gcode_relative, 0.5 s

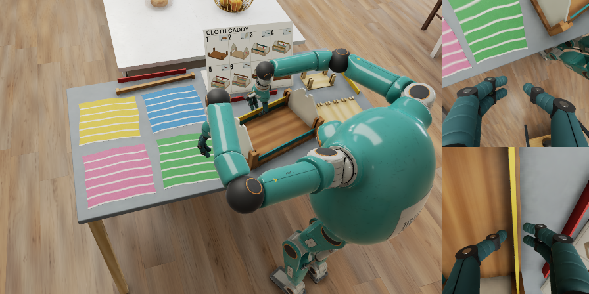R 500 31 925, 7 -7 -100, 99 -7 7, 26, tips 0 -22 146, 12 21 147, -12 21 146. L 314 417 1104, 1 0 -100, -70 -72 -1, 26, tips 0 22 145, 12 -21 146, -12 -21 147. Base. Camera -293 929 2090, 48 -42 -77, -62 -79 5

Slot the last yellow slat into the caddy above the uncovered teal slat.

T1 G91 G1 X0.4 Y0.5 Z32.0 A0.0 B0.0 C0.0 S25.9
T2 G91 G1 X0.0 Y0.0 Z0.0 A0.0 B0.0 C0.0 S26.0
